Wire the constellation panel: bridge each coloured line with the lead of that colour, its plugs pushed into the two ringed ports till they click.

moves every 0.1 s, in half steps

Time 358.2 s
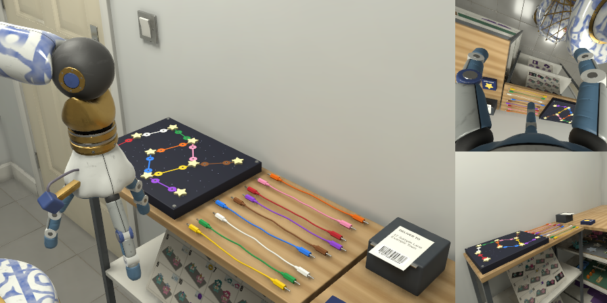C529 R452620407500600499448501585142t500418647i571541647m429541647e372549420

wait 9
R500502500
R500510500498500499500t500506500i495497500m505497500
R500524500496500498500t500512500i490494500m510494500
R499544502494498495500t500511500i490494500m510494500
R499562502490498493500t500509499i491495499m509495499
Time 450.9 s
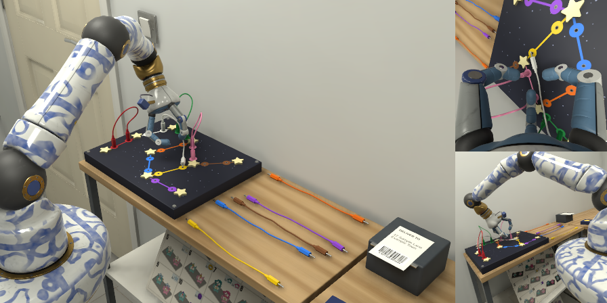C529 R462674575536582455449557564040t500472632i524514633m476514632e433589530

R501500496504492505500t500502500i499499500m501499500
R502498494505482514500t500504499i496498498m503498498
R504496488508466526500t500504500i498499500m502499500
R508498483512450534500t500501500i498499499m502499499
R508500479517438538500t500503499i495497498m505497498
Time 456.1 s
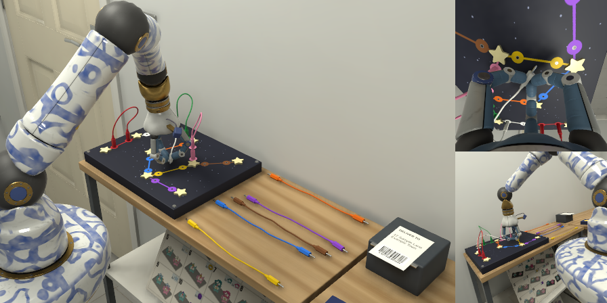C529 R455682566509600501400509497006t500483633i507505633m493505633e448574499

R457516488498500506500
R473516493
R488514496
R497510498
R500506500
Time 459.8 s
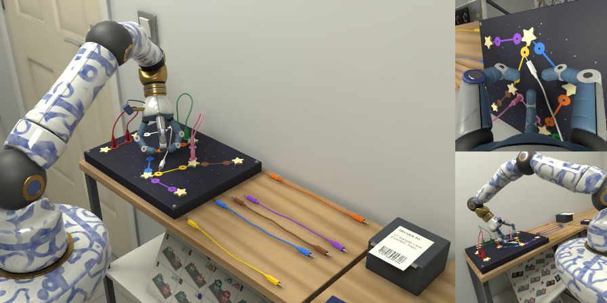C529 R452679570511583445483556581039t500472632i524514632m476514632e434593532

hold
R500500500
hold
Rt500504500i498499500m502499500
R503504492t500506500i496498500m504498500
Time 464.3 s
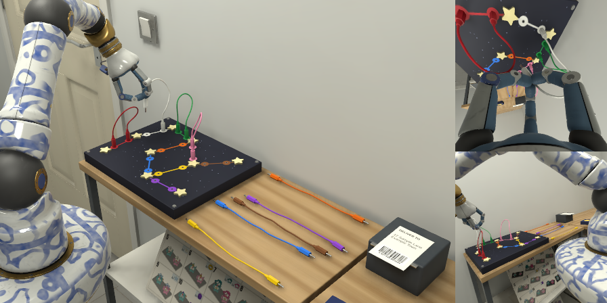C529 R439657605553585493582452531001t500493630i509503633m491504633e405578531

R484592535549538484500
R488578523538528489500
R493554512525516493500e488516513
R496534505512508497500
R500516500
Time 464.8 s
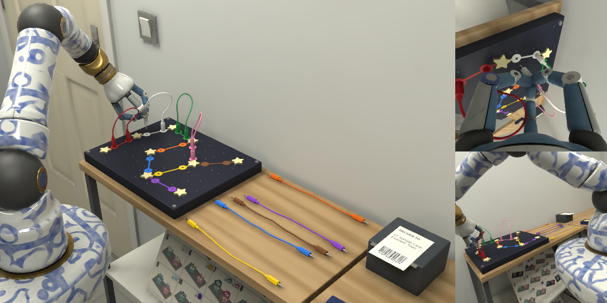C529 R436672610559581503581441502001t500493630i509503633m491504633e399583536

R500506500502500501500
hold
hold
hold
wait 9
R503506500
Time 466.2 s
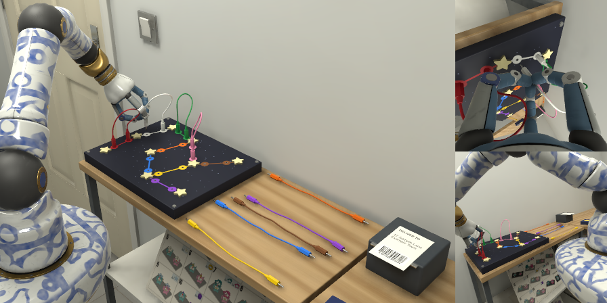C529 R436672610558581504581442502001t500493630i509503633m491504633e399583536

R503510500
R501514498
R498514499503500500500
R500512500
R500508500500500500500
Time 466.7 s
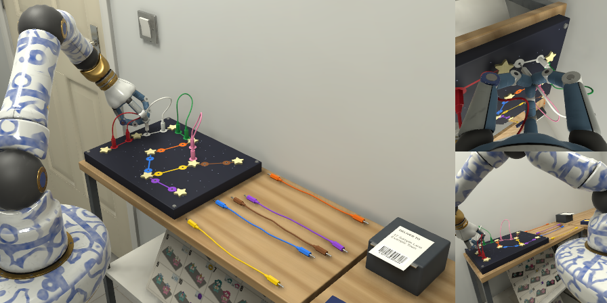C529 R437676610558581505581441501001t500493630i509503633m491504633e399584537

R500508500
R500508500
hold
hold
hold
R500508500500500507500
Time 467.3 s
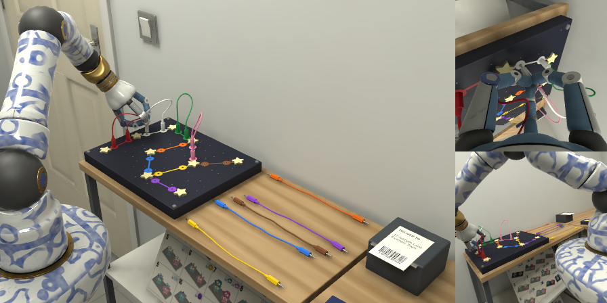C529 R437677610558581504581442501001t500493630i509503633m491504633e399585537

R500512500499500514500
R500516500498500519500
R500516500498500519500
R500522500
R503524500498500506500
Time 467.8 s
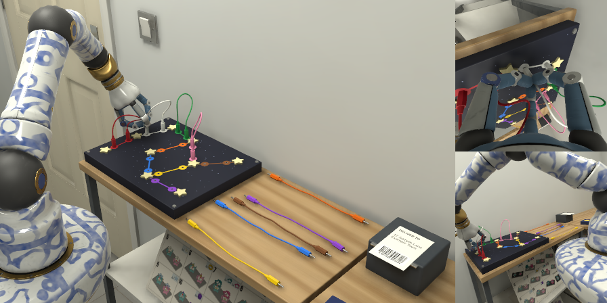C529 R436679610548588504588452502001t500494629i509504633m491504633e404585537

R500528500
R501524498
R501520498
R503516500
R503508500
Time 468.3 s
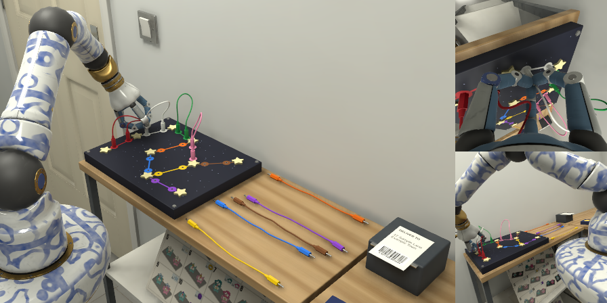C529 R436680610547588504588453502002t500494629i509505632m491505632e405585537

R504500498
R504498498
hold
hold
R503498500
R501496498t500498500i494498495m506498495
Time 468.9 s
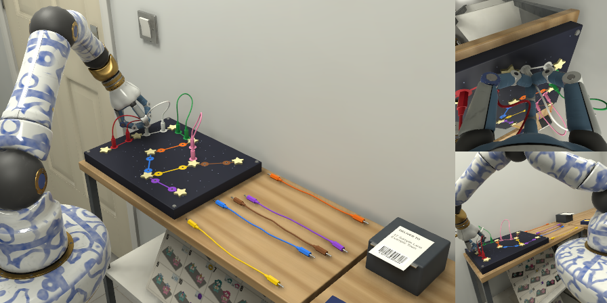C529 R436680610546589503589454502001t500493630i509503633m491504633e405585537

R498492499t500487503i506505498m494505498
R493486500t500480504i514510500m486510500
R484472498500498500500t500482503i515511501m484511501
R478456499498496499500m488507502
R480434500494488498500t500497499m495503501
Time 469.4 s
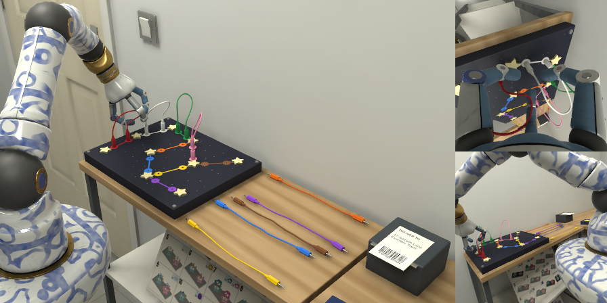C529 R433672610547588504588453505038t500473633i523514633m477514632e403582535

R486414499487478498500t500499499i501501500
R498400493480466497500
R514398485472458497500
R541418471471454496500
R567444457470452497500
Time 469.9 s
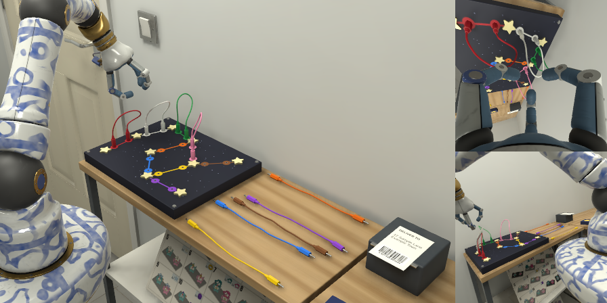C529 R437649605548587502578456545039t500472633i524514633m476514633e405573527

R589472441470450497500
R602490429470452497500
R609498424470452497500e547470447
R610500425470452497500e545476449
R610500425470452497500
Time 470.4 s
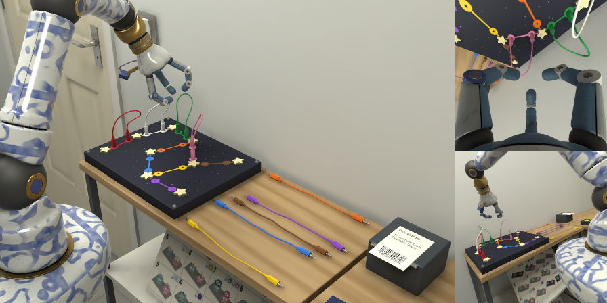C529 R462646588550587500551471581039t500472633i524514633m476514633e416565513

R608500426470452497500
R609500427470454497500
R610500425468454499500
R610500425468452499500
R609500424468452499500
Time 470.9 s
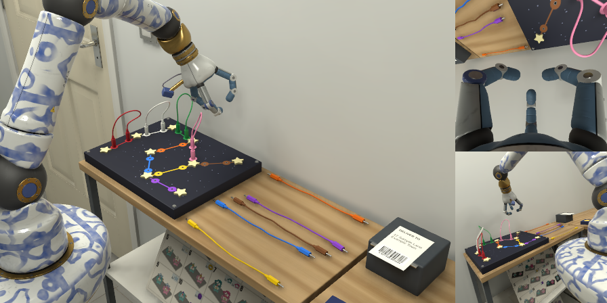C529 R494646565552586497505500600039t500472633i524514633m476514633e425562502

R609500424468452499500
R609500427468452499500
R606502427468454499500
R606506427468454499500
R604522430468452499500
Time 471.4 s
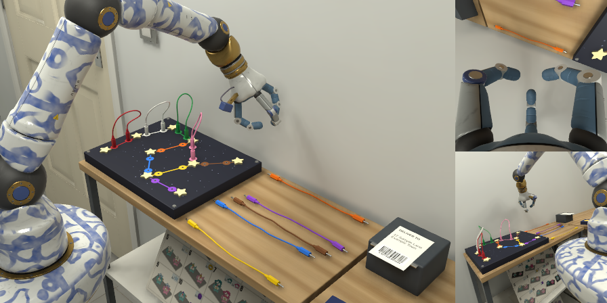C529 R523648545553585495463529588039t500472633i524514633m476514633e437564494

R600538432468452499500
R593558435468452499500e564536478
R591572438467452501500
R590580440467452501500
R587584440466454499500
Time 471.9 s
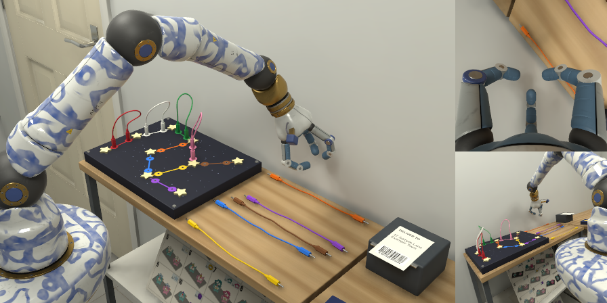C529 R548665527554584492431550552039t500472633i524514633m476514633e454575489

R583582442468456499500
R577580447470458500500
R564572458476466499500
R545562469483474500500
R526542485488484499500
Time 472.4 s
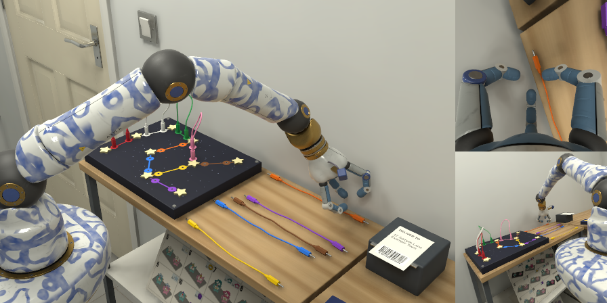C529 R565684515556583491419556516039t500472633i524514633m476514633e468592485

R513524492494492498500
R503510500
hold
R499500502
hold
Rt500504500i498498500m503498500
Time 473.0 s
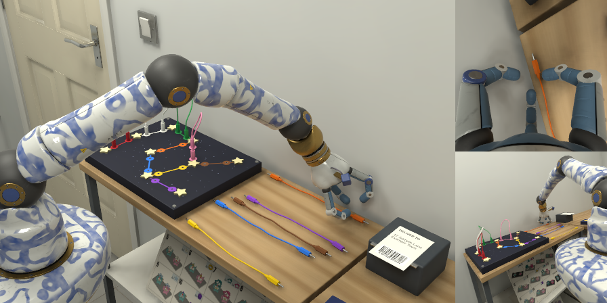C529 R566686515557582491419557513039t500472633i524514633m476514633e469594485

R504504501t500506500i496497500m504497500
R510510500500498500500i496497500m504497500
R510516500t500504500i496498500m505497500
R507516500500498500500i495498500m505498500
R504518501t500502500i496498500m505498500
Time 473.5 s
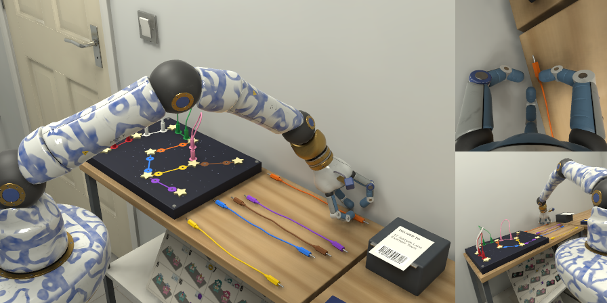C529 R568689515557582491419557512026t500479633i519511633m482510633e471597485

R504520498t500503500i496497500m505497500
R503514500t500504500i496497500m505497500
R500508500t500504500i496497500m505497500
R500504500t500504500i495498500m505497500
R501504498t500504500i495498500m505497500
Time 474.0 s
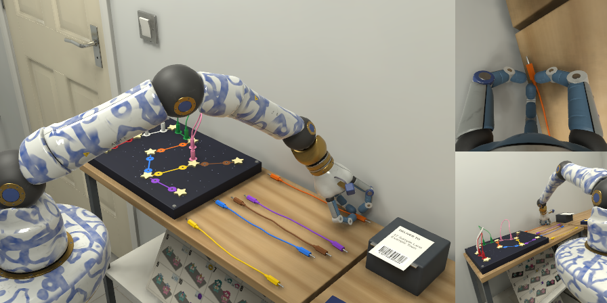C529 R568692515557582491419557512013t500484633i513507633m489506633e472599486

Rt500504500i495498500m505497500
R500504500t500505500i495498500m505498500
Rt500505500i495498500m505498500
R500502500t500500499i498500499m502500498
R500496500t500504498i493497496m507497495
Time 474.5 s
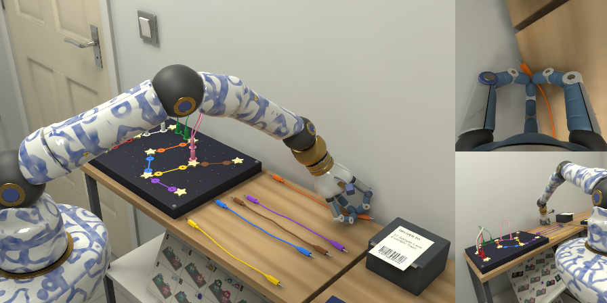C529 R568692515557582491419557512004t500489633i510504634m493503635e472599486

R503490500t500504497i493497495
R501478498t500505498i492497495m508496495
R500470500i492497494m509496494
R500468500t500503498i491497494
R500468500t500504498i490496493m510496493
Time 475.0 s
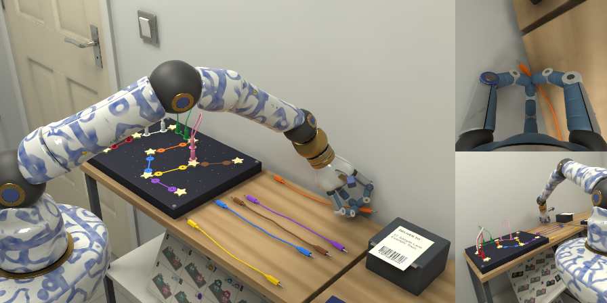C529 R568687515557582491419557512001t500491631i509504633m493503634e471596485

R500474500m511495492
R500478500t500505497i489495492m512495491
Ri488495491
R500496500t500506497i487494491m513494490
hold
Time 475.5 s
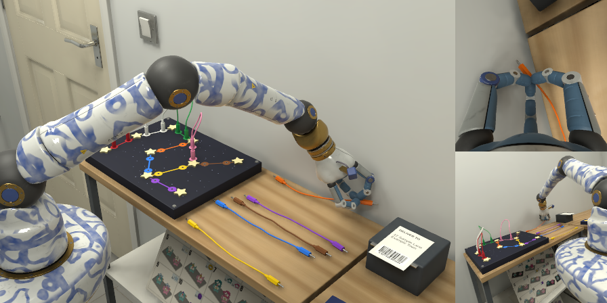C529 R568682515557582491419557512001t500492631i509503634m493503634e470594484

hold
Rt500506496i487494489m514493489
R497498500503500500500
R492488501506508499500
R482472504511520498500
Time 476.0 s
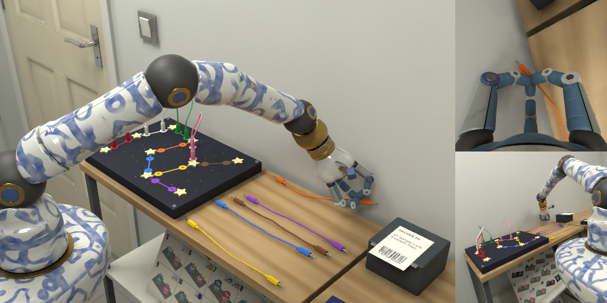C529 R568681515557582492420557515001t500492631i509503634m493503634e469593484

R468448509519536494500
R456428512528552493500
R445412514534564491500e447434511
R439404515538570489500
R435406517540572487500
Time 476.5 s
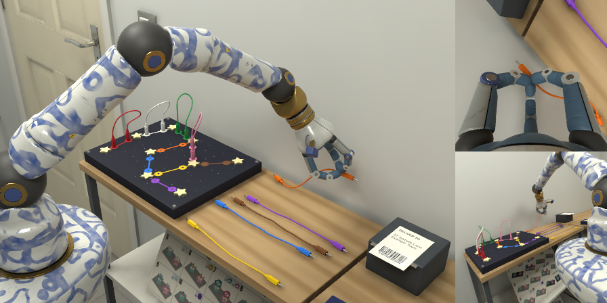C529 R556662518558580486444552564001t500492631i509503634m493503634e457577487

R428414519541574485500
R416434522542574484500
R407454525542572484500
R395474527542572484500
R389488529542572481500
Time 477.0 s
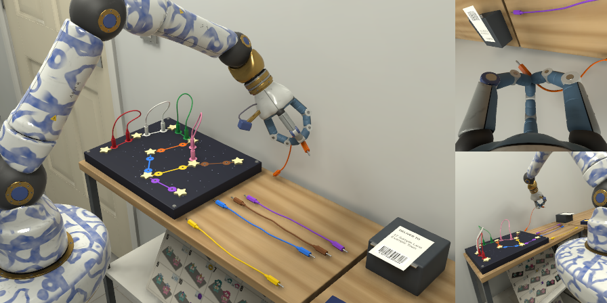C529 R533647524559578479506522597001t500492631i509503634m493503634e437563492

R386494530540570480500
R385496531541570478500
R383496530541570478500
R383496530541570475500
R385496531542570474500
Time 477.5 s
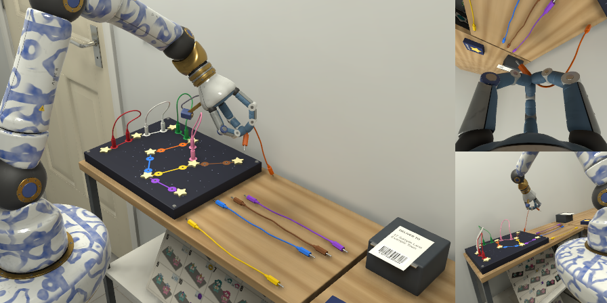C529 R502645532560575471564478574001t500492631i509503634m493503634e421557496

R388498534541568475500
R399498542538562476500
R414500556532554477500
R435502574527546480500
R453504587523538482500e506532562
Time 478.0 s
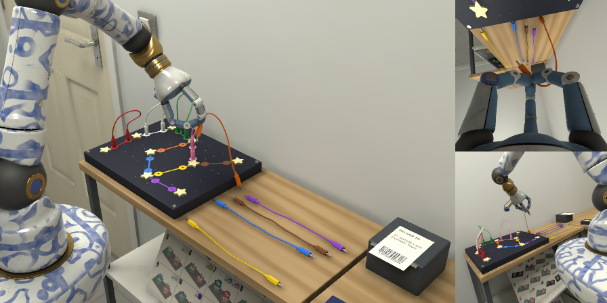C529 R478645545559572464581445521001t500492631i509503634m493503634e413559504

R464504595519532484500
R469504599519530484500
R470504600519528484500
R473506600519526484500
R475510594518524486500
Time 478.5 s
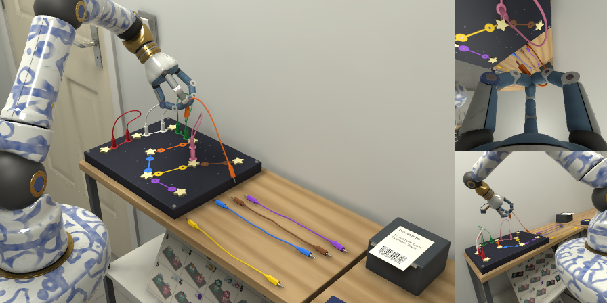C529 R469646572558571460573433487001t500492631i509503634m493503634e414572524

R477518588515522486500
R481536573511518488500
R485554556509512492500
R491568538
R494576525
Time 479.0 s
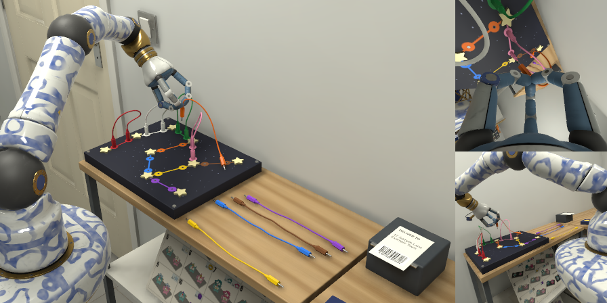C529 R465657590558569458564429471001t500492631i509503634m493503634e412592540

R495574516
R497562510
R499542504
R499526502
R500512500
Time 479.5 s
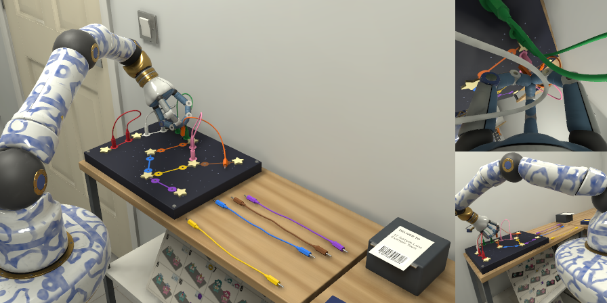C529 R464671592558569458564429471001t500492631i509503634m493503634e412600544

hold
hold
hold
hold
hold
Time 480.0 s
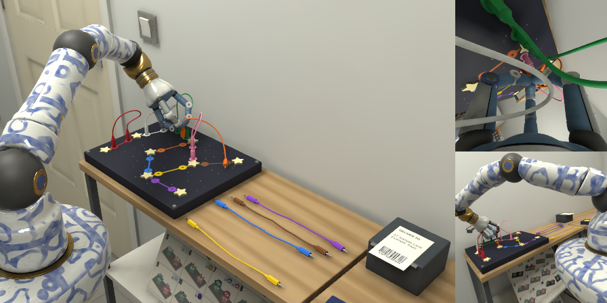C529 R464672592558570458564429471001t500492631i509503634m493503634e412600544

R498504499504500498500
R498508499506502495500
R500510500
R501512498
R500512500
